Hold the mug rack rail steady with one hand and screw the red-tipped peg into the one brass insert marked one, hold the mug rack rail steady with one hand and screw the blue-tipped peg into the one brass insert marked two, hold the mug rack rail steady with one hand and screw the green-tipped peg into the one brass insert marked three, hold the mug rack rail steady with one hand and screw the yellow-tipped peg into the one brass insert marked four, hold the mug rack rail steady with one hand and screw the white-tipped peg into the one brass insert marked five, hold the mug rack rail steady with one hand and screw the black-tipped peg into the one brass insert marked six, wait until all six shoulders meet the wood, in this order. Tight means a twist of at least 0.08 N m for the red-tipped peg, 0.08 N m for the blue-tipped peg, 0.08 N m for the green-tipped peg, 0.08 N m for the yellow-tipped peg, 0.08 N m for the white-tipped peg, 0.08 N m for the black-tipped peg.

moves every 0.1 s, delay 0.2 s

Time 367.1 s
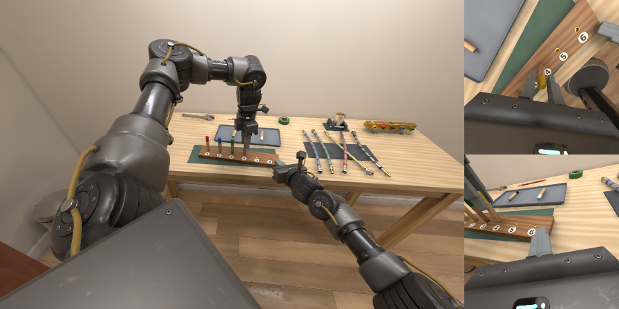C541 R544627384482533593598500519000e573597259 L512616397500600500529500404023e459533372

L501501501500444500500
L501500501500444500500e499501500
L500501501500444501500e500500500
L500501501500444501500e501496499
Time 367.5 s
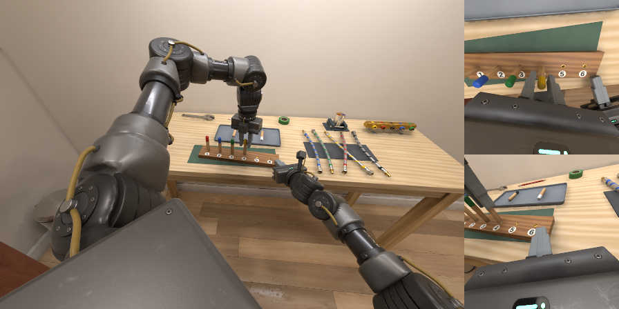C541 R544627384482533593598500519000e573597259 L512616397500600500594500466023e459532372

L501501501500444500500
L500500500500444500500e499500500
L500501501500443501500
L501501501500444501500e501501500
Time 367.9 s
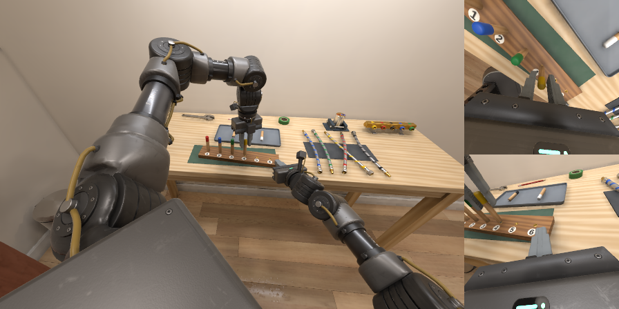C541 R544627384482533593598500519000e573597259 L512616397500600500589500546023e459532372

L501501501500443500500e500499500
L500500500500443500500e499499500
L500501500500444500500
L500501501500444500500e500497499
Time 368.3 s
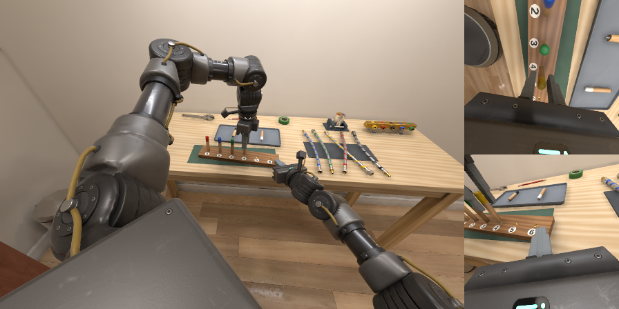C541 R544627384482533593598500519000e573597259 L512616397500600500525500597023e459532372

L500501501500444500500
L501500501500444500500
L500501501499448501493e500505501
L500501501499466500500
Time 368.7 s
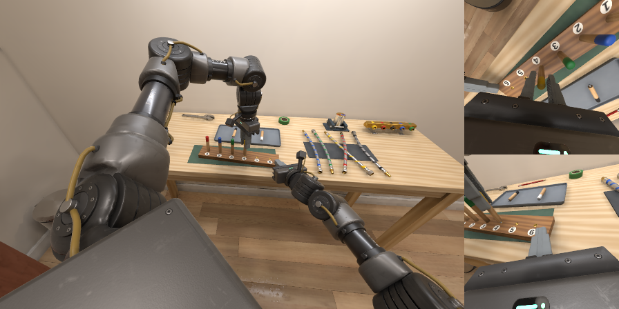C541 R544627384482533593598500519000e573597259 L512616397500600500445500583023e459532372

L501501500500490500500
L500501500500519500500
L500501501500542500494
L501500501500551500500e502492498
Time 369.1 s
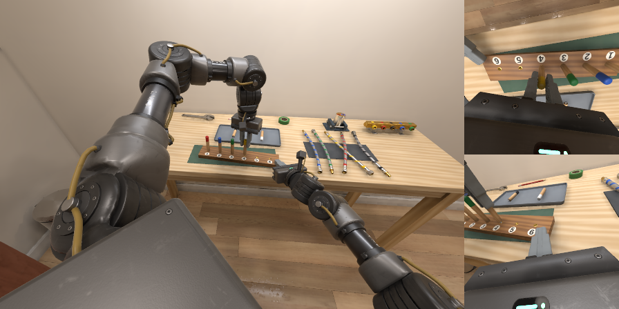C541 R544627384482533593598500519000e573597259 L512616397500600500412500547016e459534373

L501500501500553500495
L501500501500553500500
L501500501500553500495
L501500501500554500504e502490497
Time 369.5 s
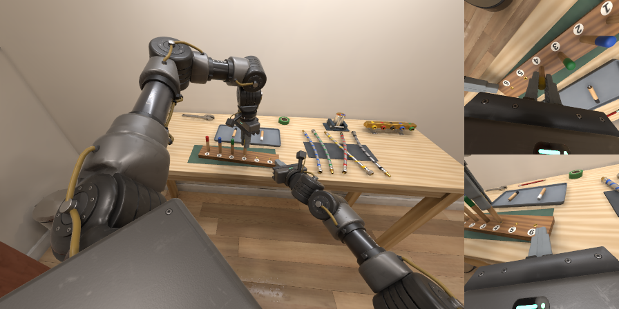C541 R544627384482533593598500519000e573597259 L512616397500600500462500592013e459531372

L501500501499553499500
L501500500499553500500
L501500500500553500500e500500500
L500500500499553500500
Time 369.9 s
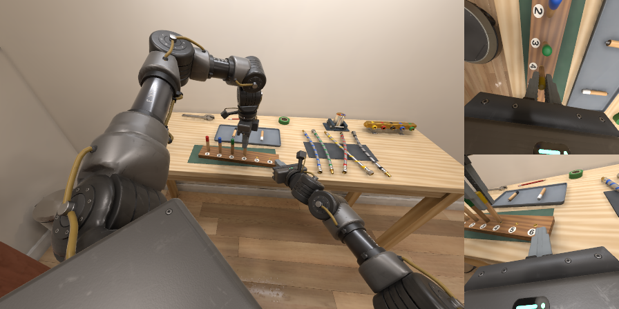C541 R544627384482533593598500519000e573597259 L512616397500600500538500592013e460528371

L500500500499553500500
L500500500500553500500e499500500
L500500500499552500500
L501500501499553500500e500503501
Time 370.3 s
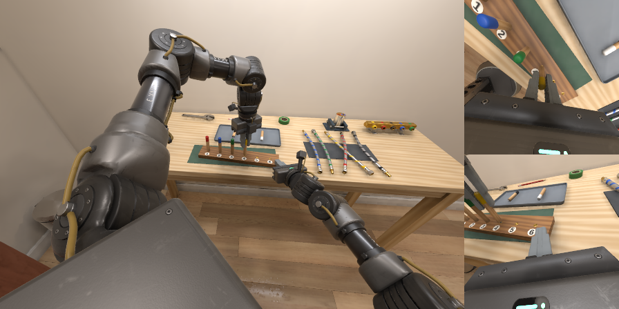C541 R544627384482533593598500519000e573597259 L512616397500600500592500538013e460527371

L501500500500553500500
L500500500500553500500
L500500500499553500500e500500500
L500500501499553500500
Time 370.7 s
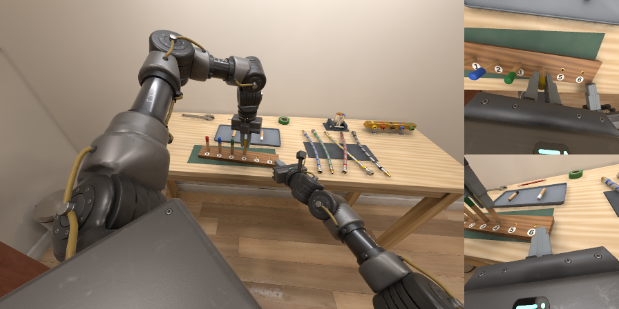C541 R544627384482533593598500519000e573597259 L512616397500600500596500471013e460528371

L500500501500553500500e500500500
L500500501500553500500
L500500501499553500500
L500500501500553500500e500500500
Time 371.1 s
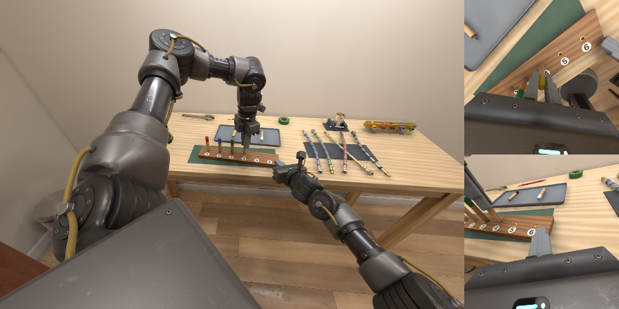C541 R544627384482533593598500519000e573597259 L512617397500600500539500408013e460528371

L500500501500553500500
L500500501499553500500
L500500501499553500500e500501500
L500500501500553500500
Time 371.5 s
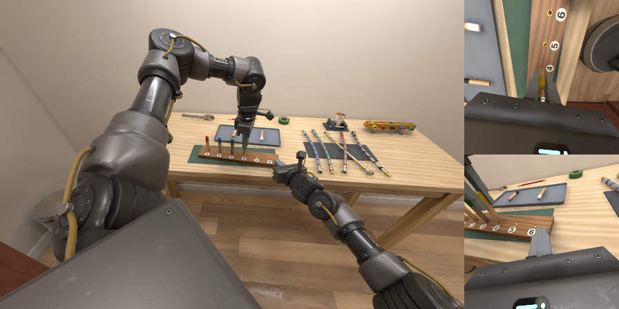C541 R544627384482533593598500519000e573597259 L512617397500600500462500408013e460527371

L500500501499549500500
L500500501499532500500
hold
hold
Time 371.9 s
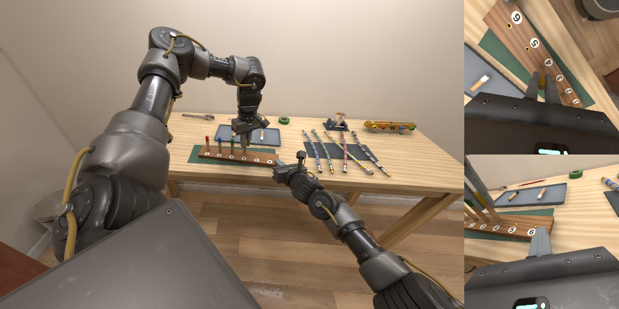C541 R544627384482533593598500519000e573597259 L512616397500600500409500459013e460527371

hold
L500500501500500500514
L500500501500495500510
L500500501499476500500
L500501500499456501500
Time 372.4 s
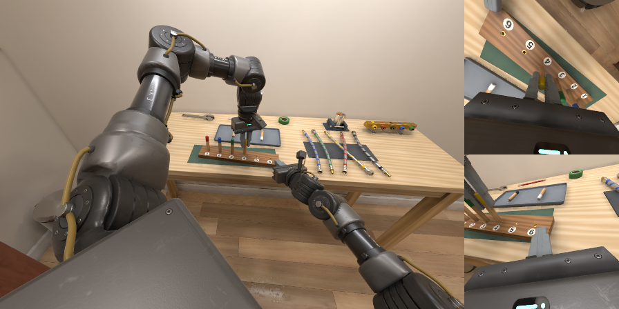C541 R544627384482533593598500519000e573597259 L512616397500600500405500469013e460526371

L500502500500446501500
L501501501500444500500
L501501501500443500500
L500501501500444500500
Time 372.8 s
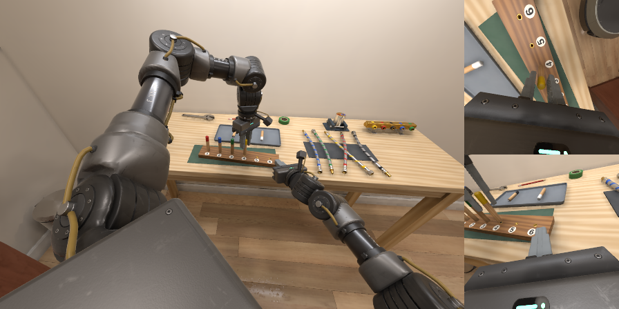C541 R544627384482533593598500519000e573597259 L512616397500600500434499425023e460529371

L500501500500444501500
L501501500500444501500e501503501
L501501501500444500500e500496499
L500500501500444500500
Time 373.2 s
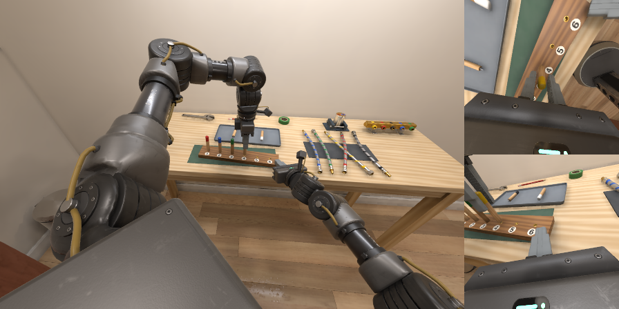C541 R544627384482533593598500519000e573597259 L512616397500600499502499400023e459533372

L500500500500444500500
L500501501500444501500e501499500
L501502501500443501500
L501500501500443500500e501499500
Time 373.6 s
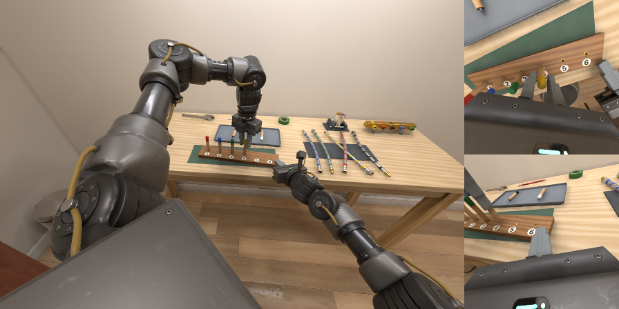C541 R544627384482533593598500519000e573597259 L512616397500600499574500433023e458533373

L500501500500444500500e499497499
L500500501500444500500
L501501501500444501500e501500500
L500502501500444501500e501500500
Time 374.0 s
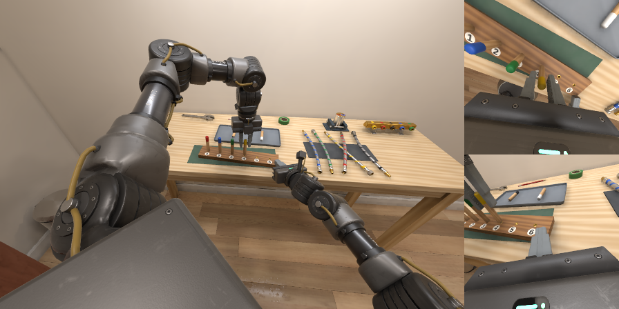C541 R544627384482533593598500519000e573597259 L512617397500600499598500520023e459532372

L501501500500444500500
L500501500500444500500e500500500
L500501501500443500500e502496499
L501500501500443500500
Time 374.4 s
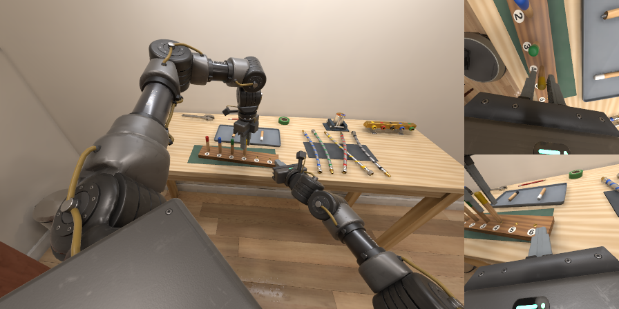C541 R544627384482533593598500519000e573598259 L512617397500600500551500586023e458533373

L501500501500444501500e501501500
L500501501500444501500e501499500
L500501501500444500500
L500501500500444500500e499500500
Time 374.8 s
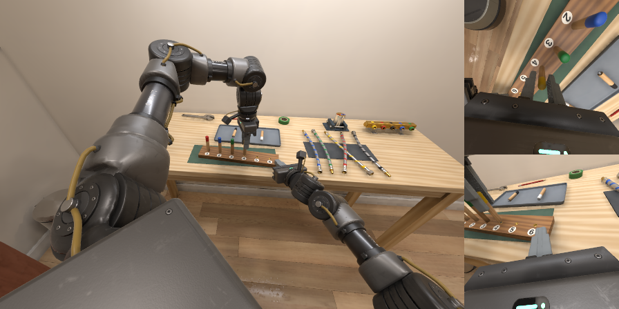C541 R544627384482533593598500519000e573597259 L512617397500600500471500596023e459533372

L500501501500444500500e500497499
L501500501500448500493
L501501500500466500500
L500501501500491500500
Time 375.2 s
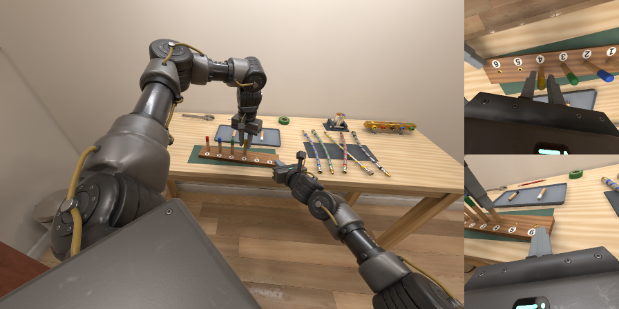C541 R544627384482533593598500519000e573598259 L512617397500600500410500543023e459533372

L500501501500521500494
L500500501499544500500e501493498
L501501500499554500495
L501501500500556500500
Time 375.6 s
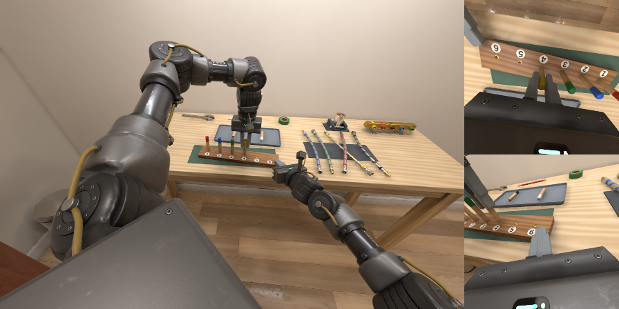C541 R544627384482533593598500519000e573597259 L512617397500600500404500527013e459533373

L500501501500556500495e502492498
L500501501499557500500
L501501500500557500500
L501501500500556500500
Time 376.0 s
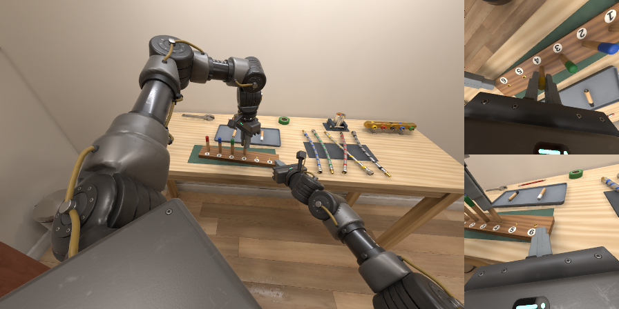C541 R544627384482533593598500519000e573597259 L512617397500600500453500588013e460530372

L501501500499556500500
L501501500499556500500
L501501500499557500500e499504501
L500501500499557500500
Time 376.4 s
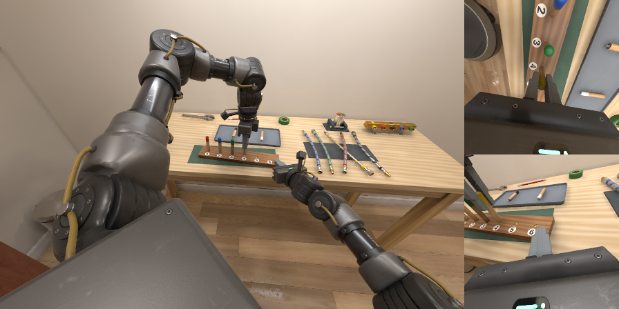C541 R544627384482533593598500519000e573598259 L512617397500600500525500597013e461528371

L500501500499556499500
L501501500499556500500e500500500
L501501500499557500500
L500501500499557500500e499503501
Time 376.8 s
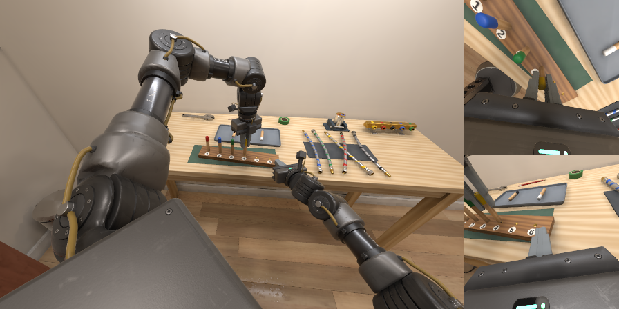C541 R544627384482533593598500519000e573597259 L512617397500600500593500538013e460528371

L500501500499557500500
L500501501499556500500
L500501501499556500500e501500500
L501501501499556500500
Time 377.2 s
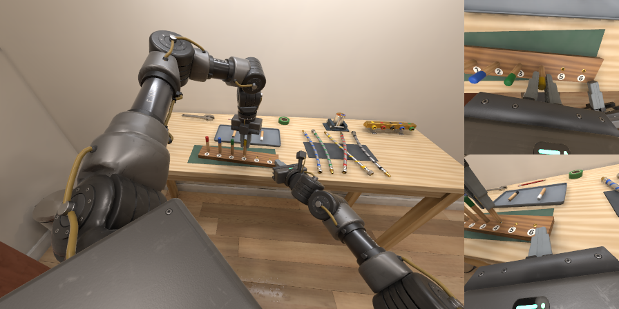C541 R544627384482533593598500519000e573597259 L512617397500600500594500466013e460528371

L500500501499556500500e501503501
L500500501500556500500
L500501501500556500500
L500501501500557500500e501500500
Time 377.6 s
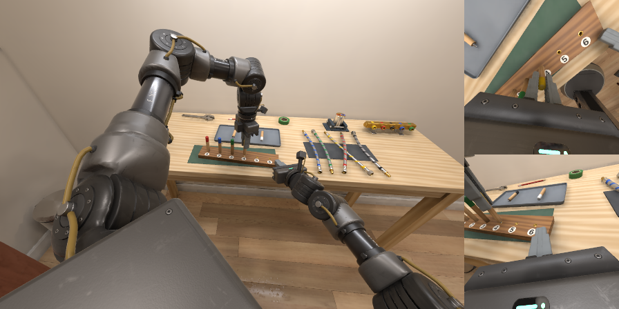C541 R544627384482533593598500519000e573597259 L512617397500600500528500404013e460529371

L500501501499556500500
L500501501499556500500e500501500
L500501501500556500500
L500500501499553500500
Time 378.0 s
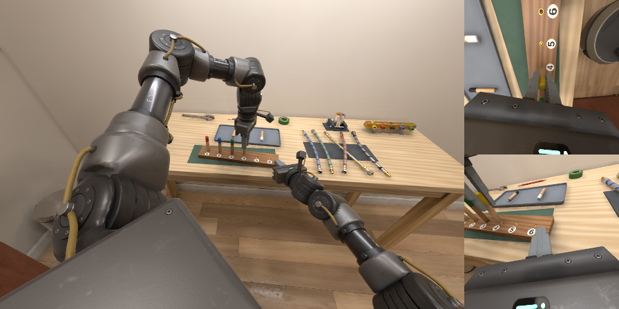C541 R544627384482533593598500519000e573597259 L512617397500600500448500415013e460528371

L501500501499534500500
hold
L500500501500502500500
hold
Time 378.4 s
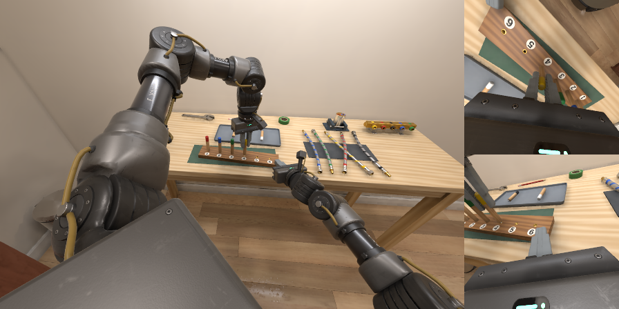C541 R544627384482533593598500519000e573597259 L512617397500600500406500465013e460527371

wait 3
L500500501500499500515
L500500501500495500510
L500500501500476500500
L501501500500456500500
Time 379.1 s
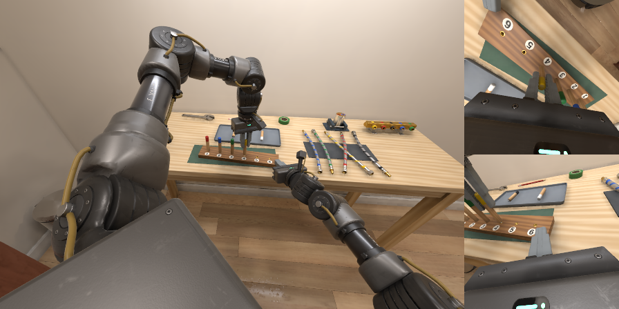C541 R544627384482533593598500519000e573597259 L512617397500600500405500469013e460527371

L501502500499446500500
L501501501499444500500
L500501501500444501500
L500501501500444501500
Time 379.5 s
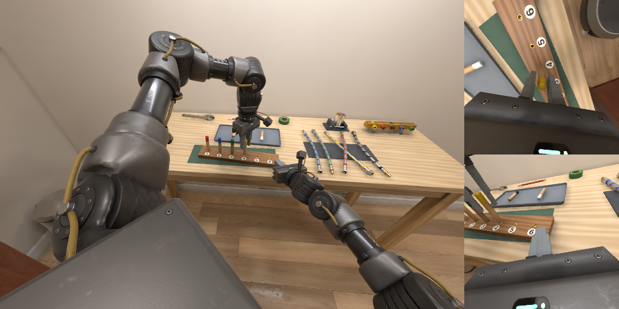C541 R544627384482533593598500519000e573597259 L512617397500600500434500425023e459529372

L500501500500444500500
L501501500500444500500e498504501
L501501500500444500500e500496499
L501500501500444501500
